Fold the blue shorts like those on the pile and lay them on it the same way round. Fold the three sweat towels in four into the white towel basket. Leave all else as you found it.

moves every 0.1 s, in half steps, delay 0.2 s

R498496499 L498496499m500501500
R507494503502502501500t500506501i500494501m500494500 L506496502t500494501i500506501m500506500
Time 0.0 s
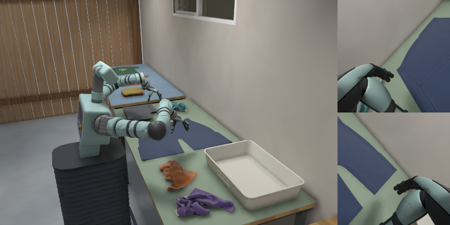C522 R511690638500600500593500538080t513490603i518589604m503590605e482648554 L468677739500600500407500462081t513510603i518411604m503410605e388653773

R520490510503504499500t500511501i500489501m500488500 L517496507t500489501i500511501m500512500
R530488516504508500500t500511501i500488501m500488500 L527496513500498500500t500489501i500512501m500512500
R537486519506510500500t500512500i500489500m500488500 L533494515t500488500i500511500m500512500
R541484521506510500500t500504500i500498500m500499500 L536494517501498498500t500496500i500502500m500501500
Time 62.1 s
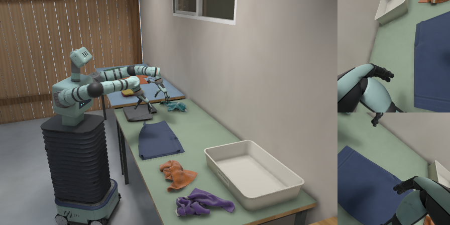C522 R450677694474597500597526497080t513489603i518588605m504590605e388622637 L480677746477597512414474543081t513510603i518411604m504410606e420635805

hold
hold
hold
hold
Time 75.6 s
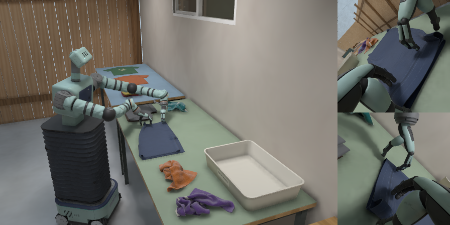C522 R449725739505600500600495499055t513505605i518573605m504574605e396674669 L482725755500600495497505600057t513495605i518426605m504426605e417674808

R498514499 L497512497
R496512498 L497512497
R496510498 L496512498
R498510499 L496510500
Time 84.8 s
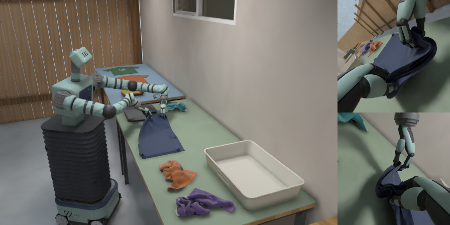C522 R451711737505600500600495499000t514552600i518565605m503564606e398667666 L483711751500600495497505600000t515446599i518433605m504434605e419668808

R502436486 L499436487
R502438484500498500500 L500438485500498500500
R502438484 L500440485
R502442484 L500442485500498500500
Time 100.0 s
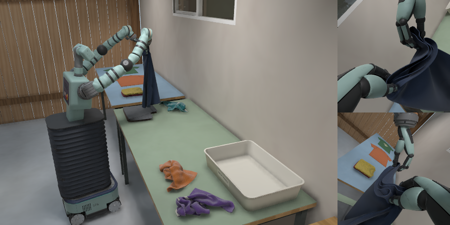C522 R453604809500600507499493600000t516552600i518565605m503562605e420611743 L438604840506600500400506496000t513447600i518435605m504435605e352602854

hold
hold
hold
hold
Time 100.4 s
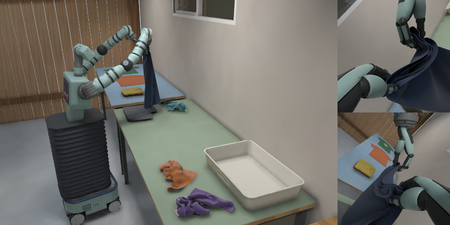C522 R453604809500600507499493600000t516552600i518565605m503562605e420611743 L438604840506600500400506496000t513447600i518435605m504435605e352602854

hold
hold
hold
hold
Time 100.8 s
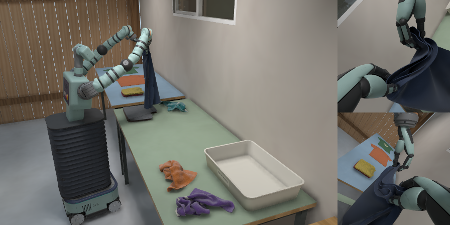C522 R453604809500600507499493600000t516552600i518565605m503562605e420611743 L438604840506600500400506496000t513447600i518435605m504435605e352602854

hold
hold
hold
hold
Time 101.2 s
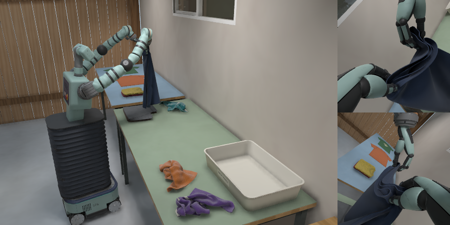C522 R453604809500600507499493600000t516552600i518565605m503562605e420611743 L438604840506600500400506496000t513447600i518435605m504435605e352602854

hold
hold
hold
hold
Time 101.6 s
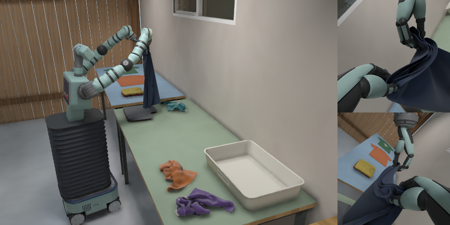C522 R453604809500600507499493600000t516552600i518565605m503562605e420611743 L438604840506600500400506496000t513447600i518435605m504435605e352602854

hold
hold
hold
hold
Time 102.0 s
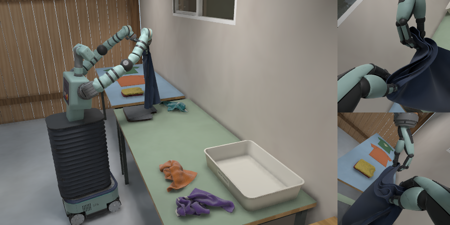C522 R453604809500600507499493600000t516552600i518565605m503562605e420611743 L438604840506600500400506496000t513447600i518435605m504435605e352602854

hold
hold
hold
hold
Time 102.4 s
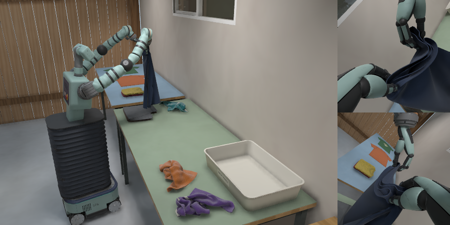C522 R453604809500600507499493600000t516552600i518565605m503562605e420611743 L438604840506600500400506496000t513447600i518435605m504435605e352602854

hold
hold
hold
hold
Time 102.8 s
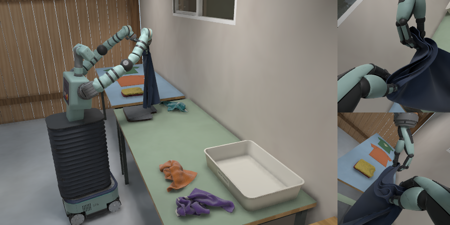C522 R453604809500600507499493600000t516552600i518565605m503562605e420611743 L438604840506600500400506496000t513447600i518435605m504435605e352602854

hold
hold
hold
hold
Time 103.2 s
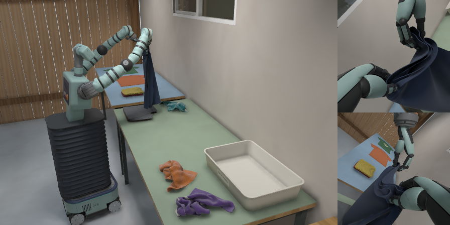C522 R453604809500600507499493600000t516552600i518565605m503562605e420611743 L438604840506600500400506496000t513447600i518435605m504435605e352602854

hold
hold
hold
hold
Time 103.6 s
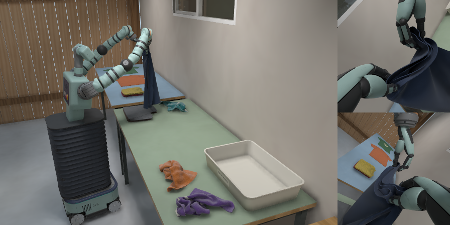C522 R453604809500600507499493600000t516552600i518565605m503562605e420611743 L438604840506600500400506496000t513447600i518435605m504435605e352602854

hold
hold
hold
hold
hold
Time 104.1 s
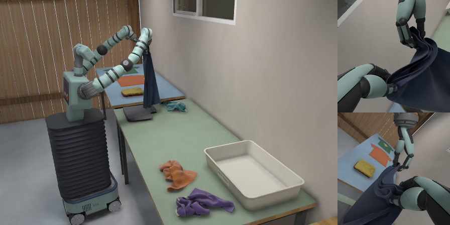C522 R453604809500600507499493600000t516552600i518565605m503562605e420611743 L438604840506600500400506496000t513447600i518435605m504435605e352602854

hold
hold
hold
hold
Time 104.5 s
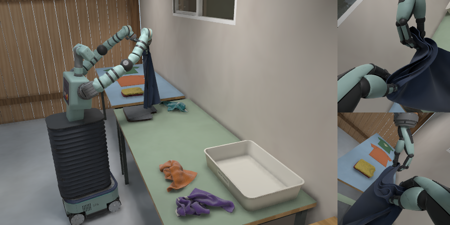C522 R453604809500600507499493600000t516552600i518565605m503562605e420611743 L438604840506600500400506496000t513447600i518435605m504435605e352602854

R495498496502500494500 L496498498502500494500
R496500494504500491500 L495500496504498491500
R499500493505498489500 L495502496505496489500
R500500496505496487500 L497502497505496487500
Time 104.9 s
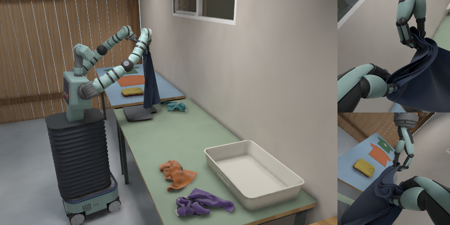C522 R453604809502600508499492600000t516552600i518565605m503562605e420612742 L438605840509600501400509496000t513447600i518435605m504435605e351602855

R502502496505494487500 L498502495505496487500
R504502495505494487500 L498502495506494485500
R508502497506492485500 L499504493506492485500
R512504496508490486500 L499504491506490485500
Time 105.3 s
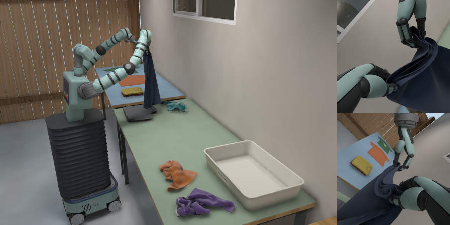C522 R454605809511599512495489599000t516552600i518565605m503562605e424616739 L439606840518598506402518493000t513447600i518435605m504435605e348603859

R519506497508484486500 L503506488506484485500
R527506498508478486500 L506508485506480485500
R532508500508476486500 L509510484508476486500
R530512501507476488500 L509512484509476489500
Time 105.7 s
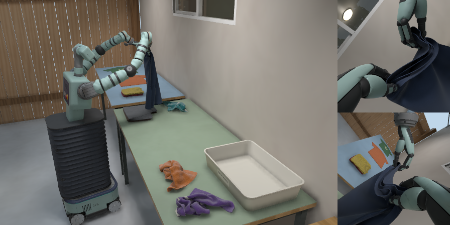C522 R459607809520596519483484597000t516552600i518565605m503562605e426620738 L440608838528595513406530484000t513447600i518435605m504435605e346603862

R520514499506482491500 L503514488506482491500
R507516499504490495500 L497518492504490495500
R492524499501496498500 L488524493502494501500
R481530494499498502500 L478530491498496504500
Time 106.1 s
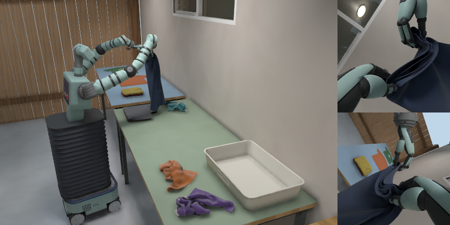C522 R465611809524593527467482593000t516552600i518565605m503562605e426621740 L442611836532592523412538472000t513447600i518435605m504435605e347602859

R474534489498498504500 L471534491497498503500
R470534488497500503500 L470536490497500503500
R464532488496500505500 L466532488496500505500
R460530488495502507500 L463528491495502507500
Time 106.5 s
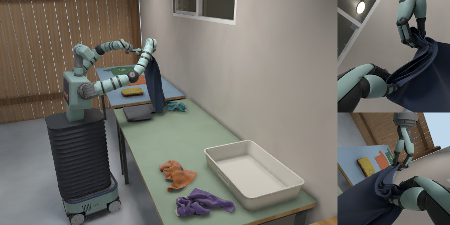C522 R462618808522594527466482592000t516552600i518565605m503562605e430630736 L438619834530593523412536470000t513447600i518435605m504435605e346602861

R453528488493506508500 L460526492494506509500
R450526486491508511500 L457526493492508510500
R448524485493508512500 L455524493491508511500
R447524487493508512500 L455522495493508512500
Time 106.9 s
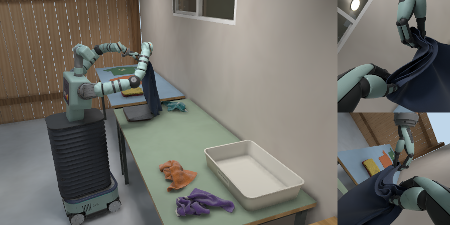C522 R453626805519596522469485594000t516552600i518565605m503562605e433638730 L430627832526595518409531471000t513447600i518435605m504435605e342603865

R448524485494508510500 L457522493494510510500
R450522484494508510500 L460522492494508510500
R453520488494508510500 L460520492494508510500
R455520488494508510500 L463518491494508509500
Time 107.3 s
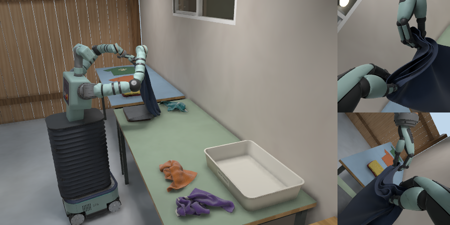C522 R442632802512598516476487596000t516552600i518565605m503562605e434642724 L421633830520597511405522476000t513447600i518435605m504435605e336605870

R456516486494508509500 L464518492494508509500
R458516485494508509500 L466516493494508509500
R460516486496508509500e501512487 L468514494497506507500
R461514489497506507500 L469514492497506507500
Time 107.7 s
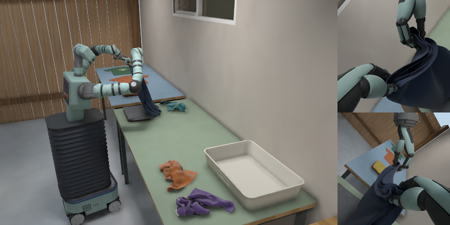C522 R432637799507599511483490598000t516552600i518565605m503562605e435644719 L413638828514599506403515481000t513448600i518435605m504435605e332607874

R466512488498506506500 L473512493497506507500
R468510489498506506500 L474510494498506506500
R471508491498506506500 L476510495496506505500
R475506492496504505500 L480508496496504505500
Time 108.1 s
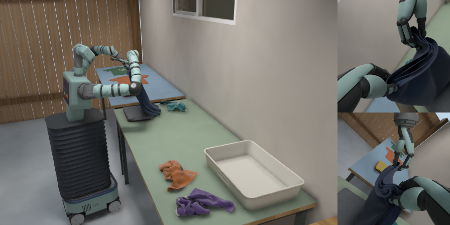C522 R424641797502600508490492599000t516552600i518565605m503562605e435646715 L407641827509600503401509486000t513448600i518435605m504435605e329608876

R484502496 L486502497
R494498498 L494498498m500510497
hold
hold
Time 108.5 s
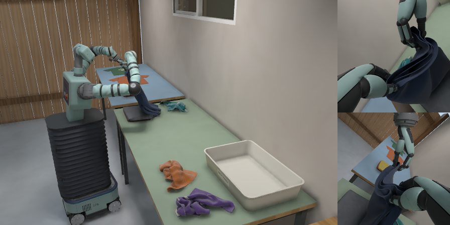C522 R420643795500600506492494599000t516552600i518565605m503562605e435645713 L403643826507600501401507488000t513448600i518435605m504435605e327609878

hold
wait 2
R500494500
hold
hold
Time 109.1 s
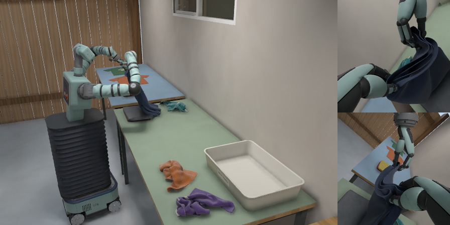C522 R420643795499600506492494599000t516552600i518565605m503562605e435645713 L403643826506600501401506488000t513448600i518435605m504435605e327609878

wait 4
R501488498502504501500 L502488501502500501500
R506480500502508501500 L508478501
R510474502502508501500 L513472501503502499500
R513472501502510501500 L514468502
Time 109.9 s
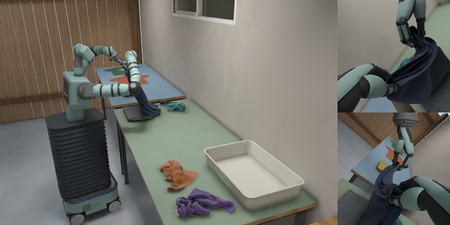C522 R421642796499600507493493600000t516552600i518565605m503562605e435645713 L404642826506600501401506488000t513448600i518436605m504435605e327608877

R513468501503512499500 L514466502503500499500
R514466502503514499500 L516464502
R516464502504514500500 L519462501503500499500
R521462502504516500500e498484510 L523460501504500500500
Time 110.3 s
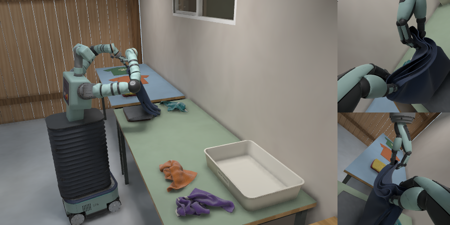C522 R424637796499600508501492600000t516552600i518565605m503562605e435640713 L408636827506600502401507489000t513448600i518436605m504435605e329606875

R523462501504518500500 L525458502505500498500
R523462501504518500500 L525458502505500498500
R524462503505518498500 L527458502505500498500
R524462503505520498500 L530458501505500498500
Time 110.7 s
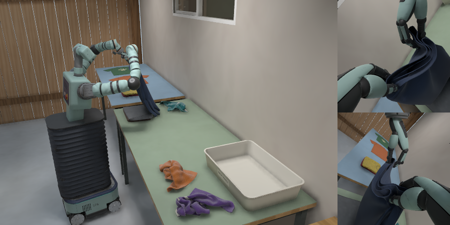C522 R429629797500599511513489599000t516552600i518565605m503562605e434636714 L413628827506600505401507489000t513448600i518435605m504435605e333603871

R527464502505520498500 L530460501506500496500
R528464501507520499500 L530460501506500496500
R530464501507522499500 L532460502508498497500
R529466503507522499500 L532462500508498497500
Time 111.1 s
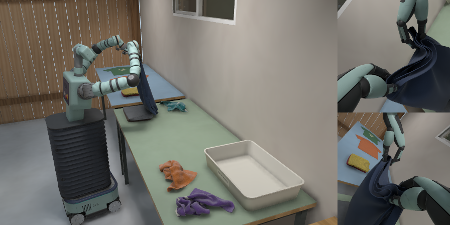C522 R436622798502599514527486595000t516552600i518565605m503562605e433630715 L420619828507599509401508489000t513448600i518435605m504435605e338601866

R529468503509522499500 L532464500509500495500
R532472502510522497500 L532464500509500495500
R532472502510520497500 L532466500509500495500
R530474501510520497500 L531470498509500493500
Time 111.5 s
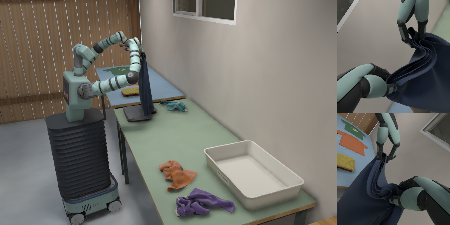C522 R443615799505598519543481588000t515552600i518565605m503562605e432626716 L428612829509599515401511489000t513448600i518435605m504435605e344599859

R528478501510520497500 L529472497509498493500
R527478502510518497500 L529472499507498494500
R525480502510516497500 L524476499507500494500
R523484501508514497500 L522478500509500495500
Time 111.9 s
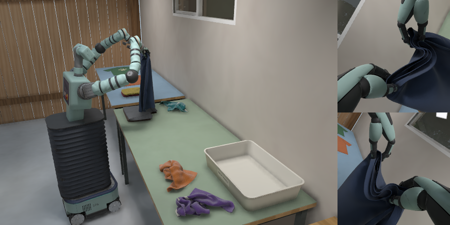C522 R451610800509596525555474579000t515552600i518565605m503562605e431624717 L436605829512597521402515490000t513448600i518435605m504435605e350597851

R519486501507512499500 L520480499507500494500
R514486502506512500500 L515484500506500496500
R506490500 L506490500503498497500
R500494500501502498500e502508512
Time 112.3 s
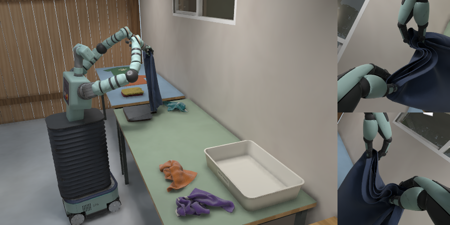C522 R457607801513594530563469571000t515552600i518565605m503562605e431624718 L443601829515595526402518490000t513448600i518435605m504435605e354597845

R496496500e503510510 L496496500501500498500
Re501506503
hold
hold
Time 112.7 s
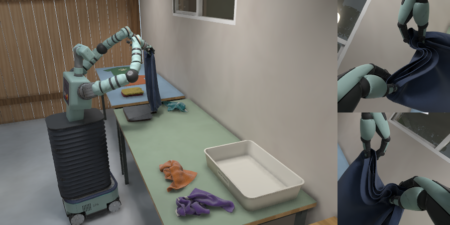C522 R459606801513594531565468569000t515552600i518565605m503562605e431624719 L444600829516595527402519490000t513448600i518435605m504435605e355597843

hold
hold
hold
hold
